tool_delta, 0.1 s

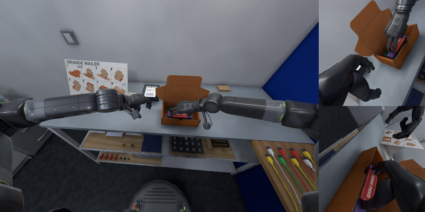R 128 505 409, -1 91 42, -99 -6 11, 87, tips 13 -3 124, 24 102 125, 6 96 126, -10 43 56, -22 42 51. L -80 422 361, 11 98 15, -58 18 -80, 52, tips 15 -13 124, 24 -80 125, 6 -80 125, -10 -40 66, -21 -39 60. Base. Head 1 45. Camera 1402, 0 73 69, 100 0 0

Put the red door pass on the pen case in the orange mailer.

R500500501500500500504t500498500i500501500m500504500r500499500l501499501 L500500500500500500501t500500500i500500500r500500500l500499499 B500500500
